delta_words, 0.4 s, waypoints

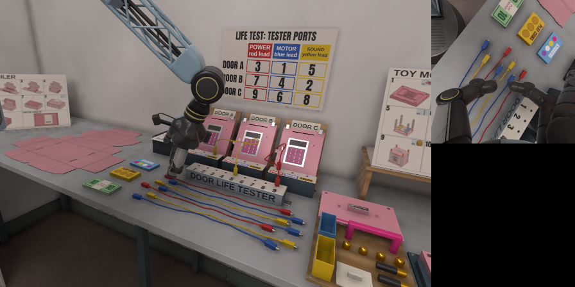R -118 320 663, -38 91 15, -10 -20 97, 21, tips 0 -23 157, 30 125 157, 0 21 160, -30 125 157. Base. Camera 402, 2 34 94, 100 -5 0

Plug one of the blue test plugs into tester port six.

R left 76 down 42 near 57 cw 19 tipleft 20 close 1t500500500i500500500m500500500r500499501 B500500500
